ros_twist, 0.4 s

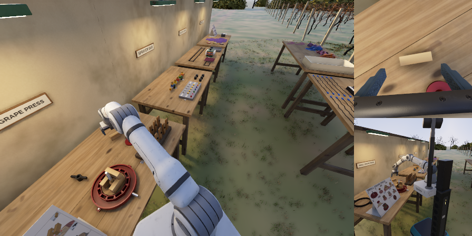R 830 179 116, 33 7 -94, 20 -98 0, 106. Base. Camera -4 108 844, 64 -38 -67, -50 -86 0

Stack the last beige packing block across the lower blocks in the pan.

twist: {linear: {x: 0.044, y: -0.006, z: -0.064}, angular: {x: 0.01, y: -0.07, z: 0.14}}
gripper: {position: 0.106}
cmd_vel: {linear: {x: 0.000, y: 0.000}, angular: {z: 0.000}}
